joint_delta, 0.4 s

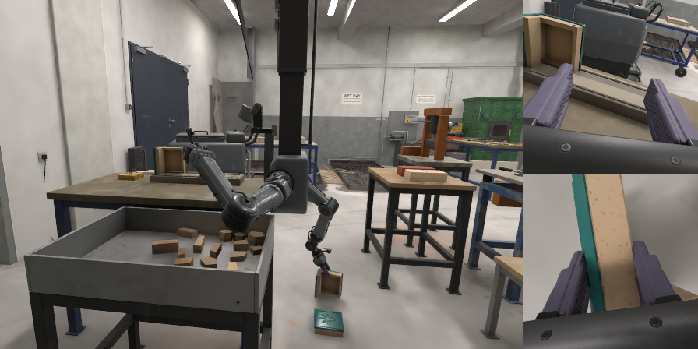R joints -57 -12 38 83 -26 -60 -4, -269 -336 177, -53 14 -84, 27 96 -1, 44. L joints 72 75 -41 126 -21 28 -73, 429 135 1003, 27 -96 0, -96 -27 1, 72. Torso joints 18. Base. Camera -9 1448 1141, 10 -98 -18, -99 -10 1

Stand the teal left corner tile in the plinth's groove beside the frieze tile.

R524519527455482510499490 L499500500502501499500500 B500500500
